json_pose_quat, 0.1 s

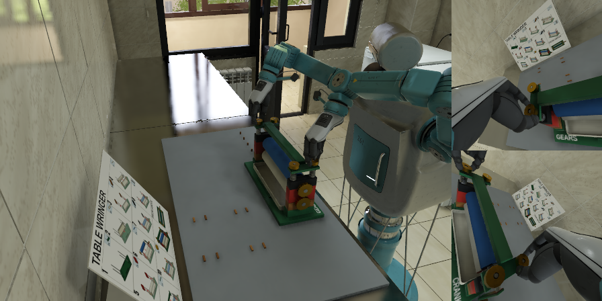R 510 -154 212, 0 -1 -100, 85 53 0, 11, tips 14 29 124, 16 67 125, 7 44 68. L 451 147 213, -1 0 -100, -85 -52 1, 12, tips 17 -28 124, 16 -66 125, 7 -44 67. Base. Camera 889 865 713, -21 -84 -50, -97 25 -2
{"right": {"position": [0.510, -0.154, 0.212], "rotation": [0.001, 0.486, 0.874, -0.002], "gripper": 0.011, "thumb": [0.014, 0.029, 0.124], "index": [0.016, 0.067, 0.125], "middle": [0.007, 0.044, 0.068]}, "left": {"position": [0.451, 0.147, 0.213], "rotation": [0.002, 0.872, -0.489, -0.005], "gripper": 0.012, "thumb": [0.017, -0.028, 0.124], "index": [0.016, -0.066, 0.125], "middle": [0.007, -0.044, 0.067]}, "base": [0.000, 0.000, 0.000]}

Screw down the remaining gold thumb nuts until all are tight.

{"right": {"position": [0.511, -0.152, 0.213], "rotation": [-0.001, 0.677, 0.736, 0.000], "gripper": 0.000, "thumb": [0.018, 0.046, 0.119], "index": [0.018, 0.050, 0.120], "middle": [0.007, 0.044, 0.067]}, "left": {"position": [0.452, 0.147, 0.213], "rotation": [0.000, 0.735, -0.678, -0.003], "gripper": 0.000, "thumb": [0.016, -0.042, 0.120], "index": [0.018, -0.051, 0.121], "middle": [0.007, -0.044, 0.065]}}
